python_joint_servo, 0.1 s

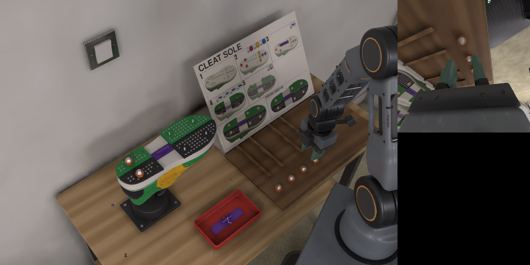R joints 45 23 137 1 20 -106, 279 -215 81, 0 0 -100, -87 49 0, 33. Torso joints 516. Camera 141 633 1118, 34 -54 -77, -85 -52 -1
arm.servo_j([0.781, 0.410, 2.382, 0.018, 0.350, -1.858])
arm.gripper.move(0.033)
torso.move(0.516)

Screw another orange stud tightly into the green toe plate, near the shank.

arm.servo_j([0.854, 0.487, 2.355, 0.019, 0.292, -2.089])
